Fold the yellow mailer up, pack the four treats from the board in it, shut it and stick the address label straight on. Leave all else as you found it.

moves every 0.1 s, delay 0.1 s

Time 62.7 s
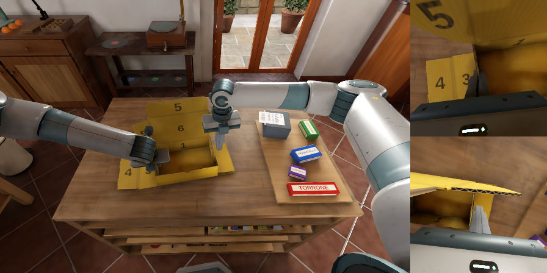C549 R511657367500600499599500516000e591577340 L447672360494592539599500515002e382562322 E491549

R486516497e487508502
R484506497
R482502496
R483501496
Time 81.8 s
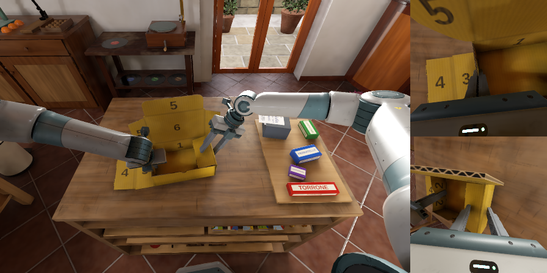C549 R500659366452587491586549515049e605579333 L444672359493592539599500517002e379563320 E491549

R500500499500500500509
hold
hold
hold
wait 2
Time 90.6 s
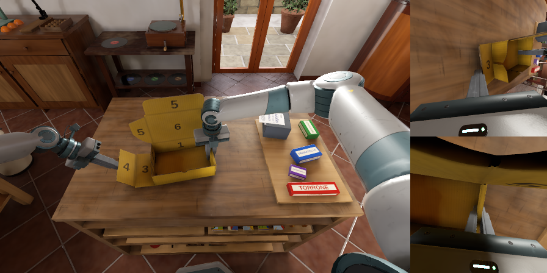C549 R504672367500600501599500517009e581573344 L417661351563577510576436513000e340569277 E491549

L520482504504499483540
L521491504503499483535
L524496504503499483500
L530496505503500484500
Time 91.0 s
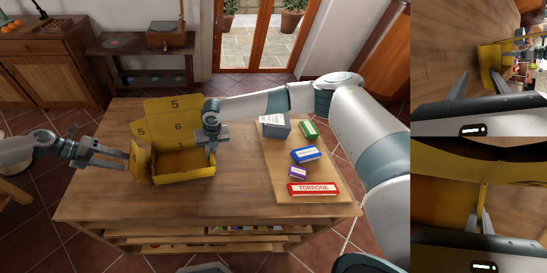C549 R504672367500600501599500517009e581574344 L423656352577563513562422511062e340574274 E491549

L535494506503500486500
L537494507e511524508
L536496506e511517511
L527498504501500499500e508510509
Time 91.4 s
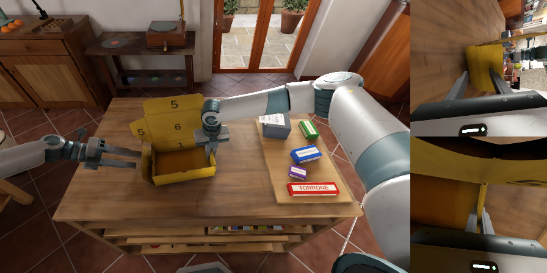C549 R504672367500600502599500517009e581574344 L434654354585550514550414509062e342583275 E491549

hold
hold
hold
hold
L510500502498501507494
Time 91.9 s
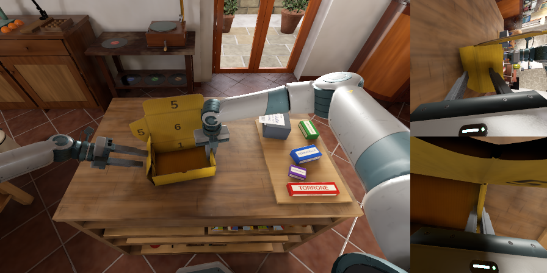C549 R504672367500600502598500517009e581574344 L439654355585550515549413509062e344586277 E491549

L518500504497501514490
L523501505496500520500
L521503504496500523500
L515505503495500524500e521449548
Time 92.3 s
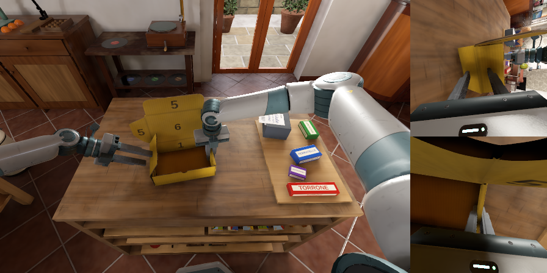C549 R504672367500600502599500517009e581574344 L443655356579560513559420510052e346580283 E491549

L512506502495500524496e526447549
L509510502495500525500e533448551
L507514501495500525500
L505517500495500525500e541465547
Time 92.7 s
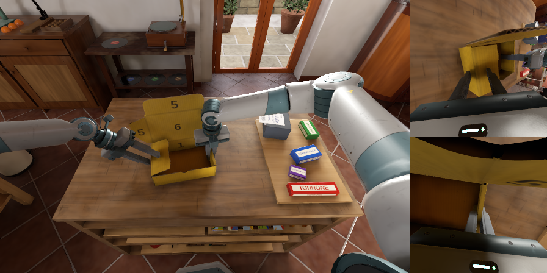C549 R504672367500600502599500517009e580574344 L448657357561579510578438514048e353563297 E491549

L502518500495500525500e542479542
L500519499495500525500e540491537
L498519499495500525494e540499534
L497519499495500525500e544500534
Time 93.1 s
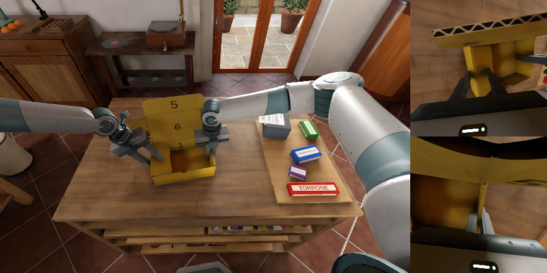C549 R504672367500600502598500517009e580574344 L449662357537593506591462516048e366554310 E491549

L497520499495500525491e548500534
L496519499496500524500e546504531
Re498503500 L495517499496500522494e540512524
L492510498497500516500e526511515
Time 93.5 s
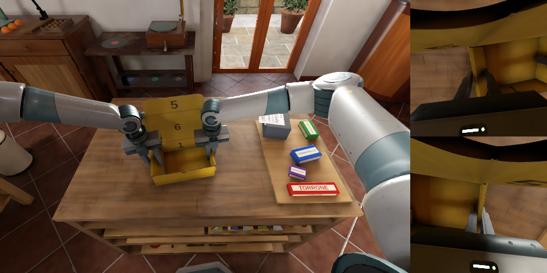C549 R504672367500600501599500517009e580574344 L448668357510599502598490517034e380553320 E491549

L492505497498500509492
L490502497500500502493
L489500496500500498490
R501502498 L490499496501500496490
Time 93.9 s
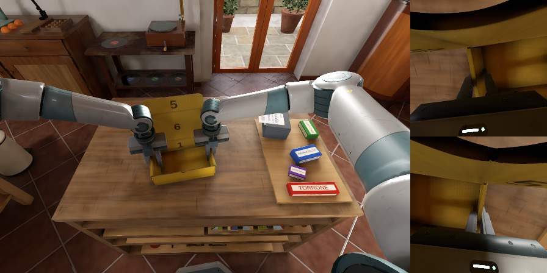C549 R503672367499600501599500517009e580574344 L446670357499600500599501517026e384555323 E491549

L493498497501500495490
L496498498500500498476
L498499498
L499500499499500504500
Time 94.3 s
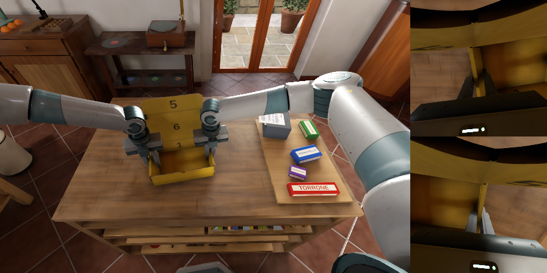C549 R503672366499600501598501517009e580574344 L445669356505600501598494517024e380555320 E491549

L501500499499500505500
L503499500499500505500
L503500500
L502504499
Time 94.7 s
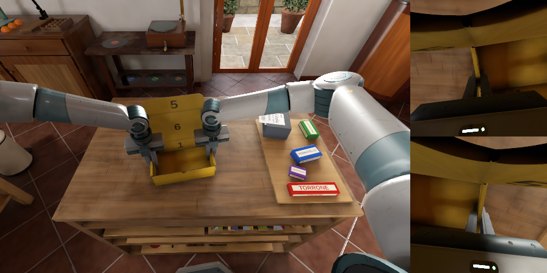C549 R504672367500600501598500517009e580574344 L445669356500600500599500517008e383555322 E491549

L502510499
L502516499
L502521499
L502524499
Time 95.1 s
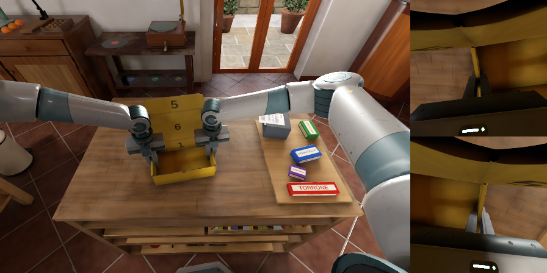C549 R504672367500600501599500517009e580574345 L445670357499600500599501517008e383555323 E491549

L502524499
L502522498
hold
hold
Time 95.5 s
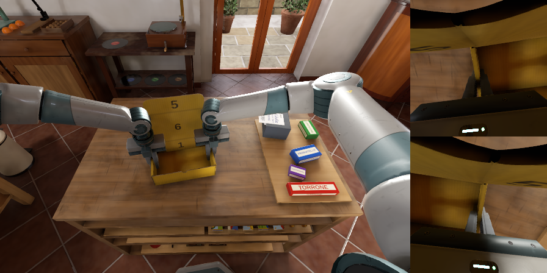C549 R504672368500600501599500517009e580574345 L445672358499600501599501517009e384557324 E491549

hold
hold
R500500499499500500531 L501508498
R501497499 L501502499
